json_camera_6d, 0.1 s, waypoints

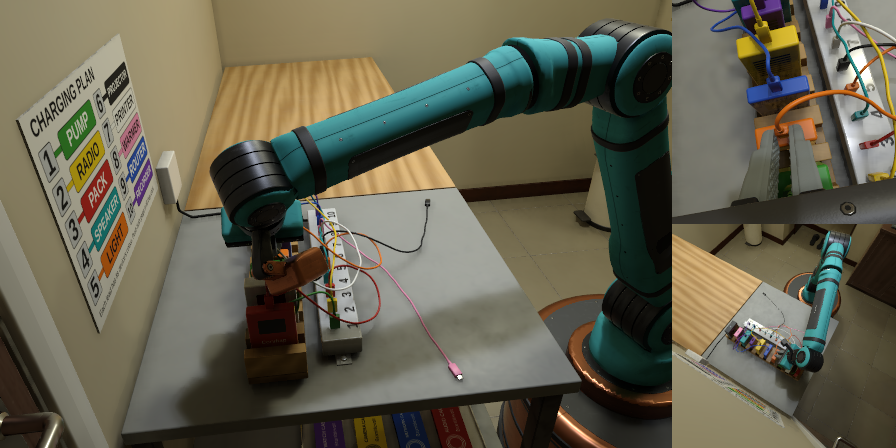R -106 36 827, -3 38 93, 99 -9 7, 11. Base. Camera 1399, -4 -85 -53
{"arm": {"position": [-0.106, 0.036, 0.827], "rotation": [-0.109, -0.922, 0.372, 0.993, -0.089, 0.071], "gripper": 0.011}, "base": [0.000, 0.000, 0.000]}

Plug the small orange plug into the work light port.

{"arm": {"position": [-0.106, 0.036, 0.827], "rotation": [-0.109, -0.922, 0.371, 0.994, -0.090, 0.069], "gripper": 0.022}, "base": [0.000, 0.000, 0.000]}
